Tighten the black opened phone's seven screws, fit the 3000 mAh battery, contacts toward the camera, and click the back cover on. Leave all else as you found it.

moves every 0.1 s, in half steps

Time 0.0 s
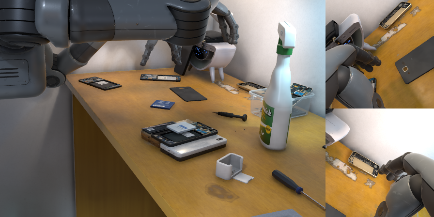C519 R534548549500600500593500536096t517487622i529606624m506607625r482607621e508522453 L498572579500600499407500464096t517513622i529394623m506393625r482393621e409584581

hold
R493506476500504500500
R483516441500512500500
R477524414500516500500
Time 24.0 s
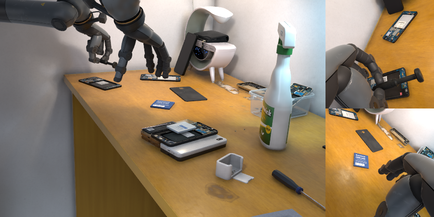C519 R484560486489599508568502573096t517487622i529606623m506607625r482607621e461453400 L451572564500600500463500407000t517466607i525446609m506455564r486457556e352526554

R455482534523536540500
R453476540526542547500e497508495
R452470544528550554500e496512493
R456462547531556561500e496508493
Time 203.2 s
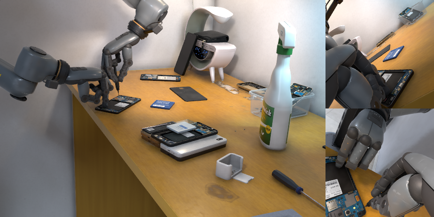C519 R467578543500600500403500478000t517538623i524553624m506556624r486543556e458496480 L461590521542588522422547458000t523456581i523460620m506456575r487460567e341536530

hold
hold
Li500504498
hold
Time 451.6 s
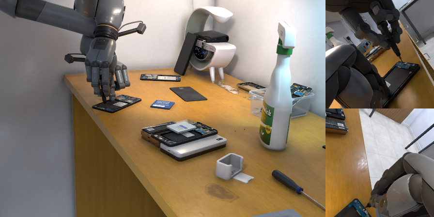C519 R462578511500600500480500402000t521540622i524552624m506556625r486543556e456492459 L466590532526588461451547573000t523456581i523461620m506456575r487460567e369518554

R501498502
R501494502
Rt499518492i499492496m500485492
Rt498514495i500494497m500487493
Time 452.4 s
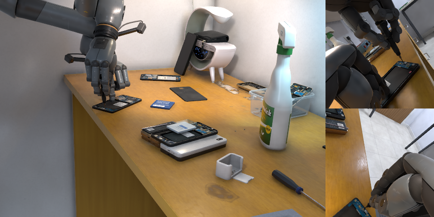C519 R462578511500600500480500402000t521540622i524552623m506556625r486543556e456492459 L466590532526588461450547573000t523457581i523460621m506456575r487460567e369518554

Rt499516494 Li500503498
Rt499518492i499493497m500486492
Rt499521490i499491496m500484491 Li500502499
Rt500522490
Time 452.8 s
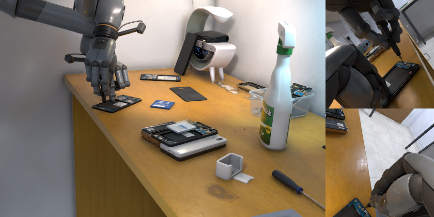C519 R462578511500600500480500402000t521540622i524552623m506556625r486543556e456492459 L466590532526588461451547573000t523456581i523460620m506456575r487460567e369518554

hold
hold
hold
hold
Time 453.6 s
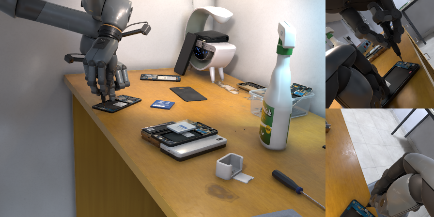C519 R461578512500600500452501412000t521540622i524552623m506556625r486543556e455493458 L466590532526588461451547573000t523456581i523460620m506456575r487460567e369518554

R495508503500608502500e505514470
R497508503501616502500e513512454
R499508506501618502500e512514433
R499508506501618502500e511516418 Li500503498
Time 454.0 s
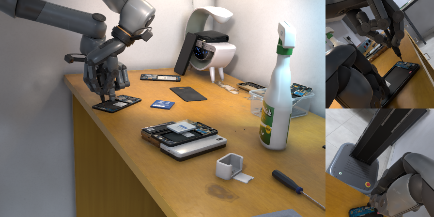C519 R460578513501600500403501477000t521541622i524552623m506556625r486543556e457495449 L466590532526588461450547573000t523456581i523460620m506456575r487460567e369518554

R501508506500618502500
R502508507500618502500
R504510507502616500500
R505510505502614500500e491502399 Li500503499
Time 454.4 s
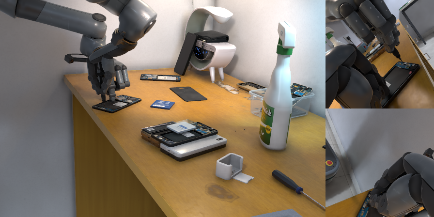C519 R460579514501600499413501549000t521541622i524552623m506556625r486543556e457498428 L466590532526588461451547573000t524456581i523460620m506456575r487460567e369518554

R507510504501610502500
R507510504501602502500e471518421 Li500504498
R506510501502596500500e455542432
R506508501502594500500e440560442
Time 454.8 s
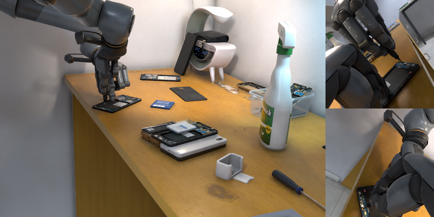C519 R461578515501600499479501598000t521541622i524552623m506556625r486543556e452501412 L466590532526588461451547573000t523456581i523461620m506456575r487460567e369518554

R506508501502596500500e421578459
R506510501502598500500e405594477
R508510500502606500500
R509508496500614500500
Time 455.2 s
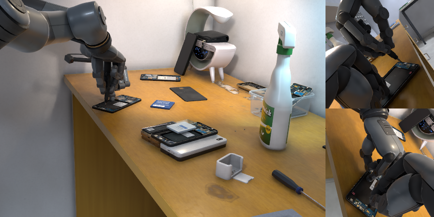C519 R462578516499600500551500586000t521541622i524552623m506556625r486543556e434519407 L466590532526588461451547573000t523456581i523461620m506456575r487460567e369518554

R510510494500618500500
R510510494498618500500e402564573
R506510493498618500500e421546590
R504510493498614500500e445528592
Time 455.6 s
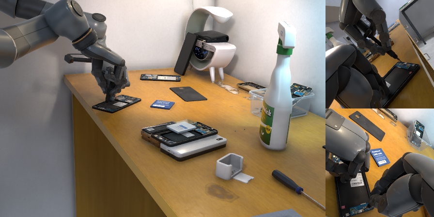C519 R464578514499600501598501518000t521541622i524552623m506556624r486543556e414533421 L466590532526588461451547573000t523456581i523461620m506456575r487460567e369518554

R499508494498574500500t499521491e475512562
R500508498498530500500e494502525
hold
hold
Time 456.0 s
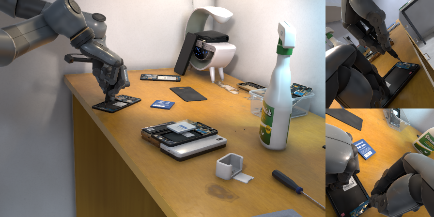C519 R464578514500600500600500495000t521541622i524552623m506556625r486543556e410535429 L466590532526588461451547573000t523456581i523461620m506456575r487460567e369518554

hold
R500498500 L498514501
R500488500498496500500
R503488503500476500500t498518492i499492497m500485492
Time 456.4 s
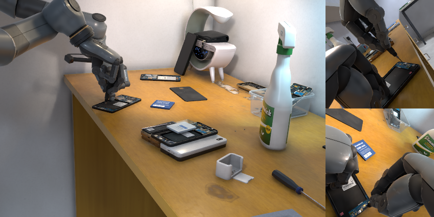C519 R463577514500600500600500499000t521540622i524552623m506556625r486543556e411535429 L466590532526588461451547573000t523456581i523461620m506456575r487460567e369518554

R503494505500450500500t497513494i500494497m500487493
R501498504500420500500t497515494e544478428
R499498506500396500500 L498512500
R496498507500384500500t498518492i499492497m500486492
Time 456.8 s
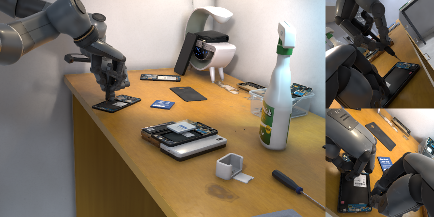C519 R463576515500600499581500558000t521540622i524552623m506556625r486543556e419530416 L466590532526588461451547573000t523456581i523461619m506456575r487460567e369518554

R494498507500382500500t499520491i499491496m500484491e596428432
R494498507502384500500t499521490i499490496e610410452
R495498503501388502500 Li500502499
R496498501501394502500
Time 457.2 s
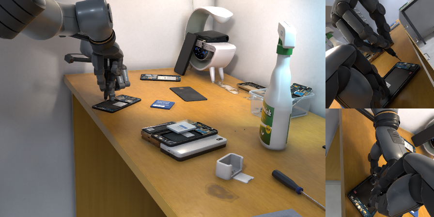C519 R461576516501600499521501598000t521540622i524552623m506556625r486543556e441513406 L466590532526588461451547573000t523456581i523462619m506456575r487460567e369518554

R498498500500402502500e588408529
R500498498500406502500
R498498500500404502500
R498498500500400502500
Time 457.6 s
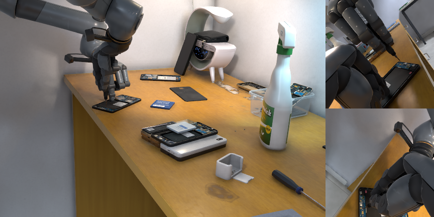C519 R461576515501600500444501583000t521540622i524552623m506556625r486543556e455498414 L466590532526588461451547573000t523456581i523461619m506456575r487460567e369518554

R499498498500392502500
R499500498500384502500
R500500498500382502500
R501500496498380501500
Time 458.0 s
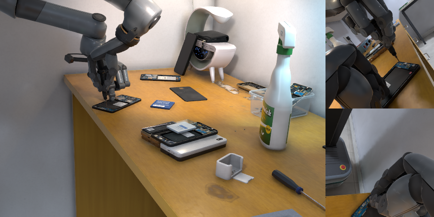C519 R461576513500600501401500514000t521540622i524552623m506556625r486543556e458497434 L466590532526588461451547573000t523456581i523461619m506456575r487460567e369518554

R503500495498380500500
R505500497498382500500
R507500498497382497500e489482582
R509502498497380497500
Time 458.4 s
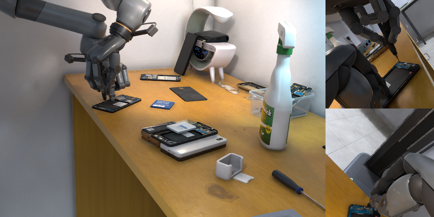C519 R462576512500600501426501433000t521540622i524552623m506556625r486543556e456495453 L466590532526588461451547573000t523456581i523461620m506456575r487460567e369518554

R511502498499380498500
R508502500498388500500e498482526
R506500499496430499500
R502500500498474500500
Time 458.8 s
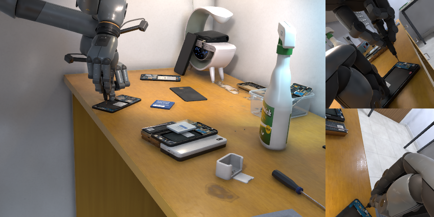C519 R463577512499600500479500402000t521540622i524552623m506556625r486543556e456492459 L466590532526588461451547573000t523456581i523461620m506456575r487460567e369518554

hold
Rt497514494i500494497m500487492 Li500502499
Rt497513495m500487493
hold
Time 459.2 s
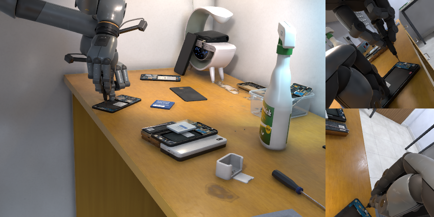C519 R463576512499600500481500402000t520540622i524552623m506556624r486543556e456491459 L466590532526588461451547573000t523456581i523461620m506456575r487460567e369518554

hold
hold
hold
hold
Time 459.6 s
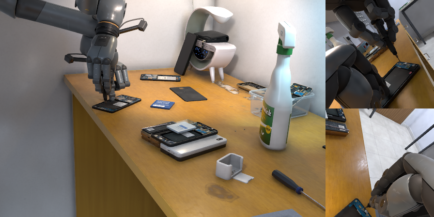C519 R463577512499600500481500402000t520539622i524551623m506556624r486543556e456491459 L466590532526588461451547573000t523456581i523461620m506456575r487460567e369518554

hold
hold
hold
hold
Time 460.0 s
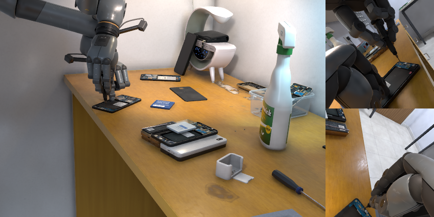C519 R463577512499600500481500402000t520539622i524551623m506556624r486543556e456491459 L466590532526588461451547573000t523456581i523461620m506456575r487460567e369518554

hold
hold
hold
hold
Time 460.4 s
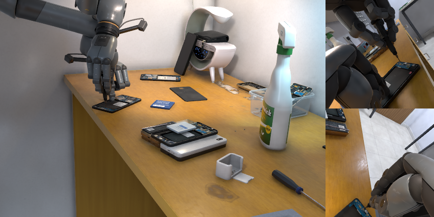C519 R463577512499600500481500402000t520539622i524551623m506556624r486543556e456491459 L466590532526588461451547573000t523456581i523461620m506456575r487460567e369518554

hold
hold
R500504500
R499506498
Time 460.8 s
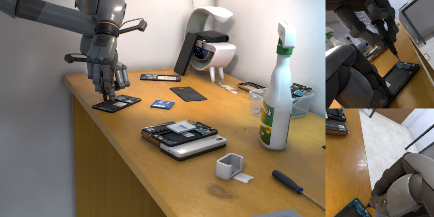C519 R462577512499600500481500402000t520539622i524551623m506556624r486543556e456492459 L466590532526588461451547573000t523456581i523461620m506456575r487460567e369518554

R499508498
R499508498
R500508500
R500508500
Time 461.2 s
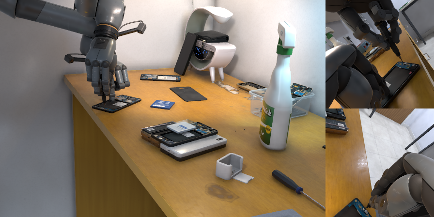C519 R462578512500600500481500402000t520539622i524551623m506556624r486543556e455492459 L466590532526588461451547573000t523456581i523461620m506456575r487460567e369518554

hold
Rt498516494
Rt499519492i499493497m500486492
Rt499521491i499491497m500485492
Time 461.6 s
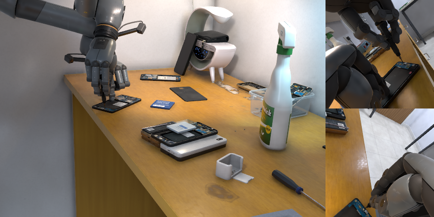C519 R462578511500600500481500402000t520540622i524552623m506556624r486543556e455492459 L466590532526588461451547573000t523456581i523461620m506456575r487460567e369518554

Rt499522490i499491496m500484491
hold
hold
hold
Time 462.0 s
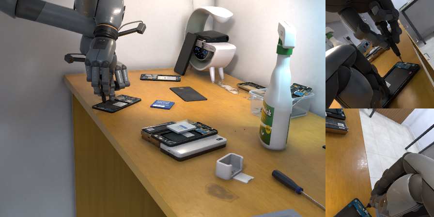C519 R462578511500600500481500402000t520540622i524551623m506556624r486543556e455492459 L466590532526588461451547573000t523456581i523461620m506456575r487460567e369518554

hold
hold
R500504502500530500500
R498506501500564500500
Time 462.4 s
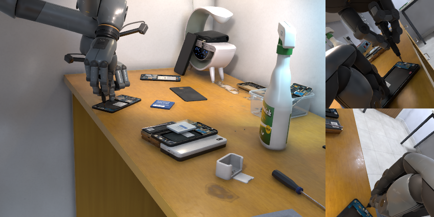C519 R462578512500600500467500406000t520540622i524552623m506556624r486543556e455493459 L466590532526588461451547573000t523456581i523461620m506456575r487460567e369518554

R496506501500592500500
R495506503500608502500e504512468
R497506503501616502500 L500514500
R499506504501618502500
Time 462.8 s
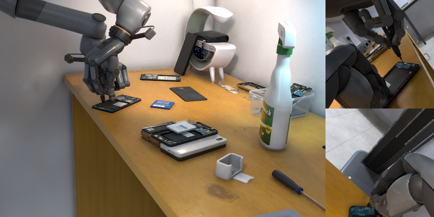C519 R460578512501600501410501456000t521540622i524552623m506556624r486543556e456496452 L466590532526588461451547573000t523456581i523461620m506456575r487460567e369518554

R499508504500618502500
R501508506500618502500e506514405
R502506507501618502500e502508396 L498512500
R504508507501618502500
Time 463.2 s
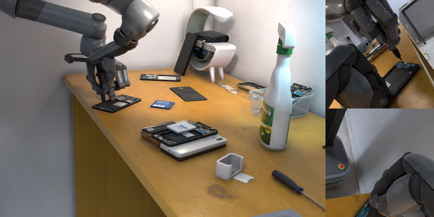C519 R460578514501600500408501540000t521540622i524552623m506556624r486543556e457499433 L466590532526588461451547573000t523456581i523461620m506456575r487460567e369518554

R507508506501616502500
R505508503502614500500
R506508501502608500500e464526417
R505508503501600502500e448546432
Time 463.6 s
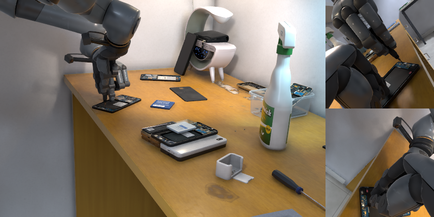C519 R461579515501600499465501594000t521540622i524552623m506556624r486543556e453501414 L466590532526588461451547573000t523456581i523461620m506456575r487460567e369518554

R506508501501598502500e434564447
R508508502502600500500e414580465 Li500502499
R508508502502604500500 L498514501
R508508500500610500500
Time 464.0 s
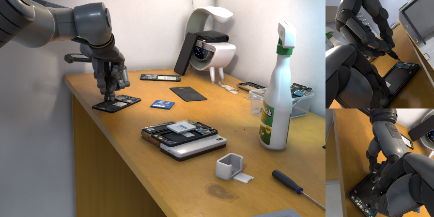C519 R462579516499600500537500593000t521540622i524552623m506556624r486543556e436517407 L466590532526588461451547573000t523456581i523461620m506456575r487460567e369518554

R509508496500616500500
R510508494500620500500e389576562
R510508494498620500500e409556581
R506508493498618500500e428540596
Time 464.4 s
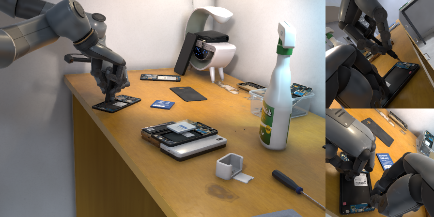C519 R463578515499600501595501532000t521540622i524552623m506556624r486543556e414533419 L466590532526588461451547573000t523456581i523461620m506456575r487460567e369518554

R503508495498604500500e456520588 L500514500
R501506496498562500500e483506554
hold
hold
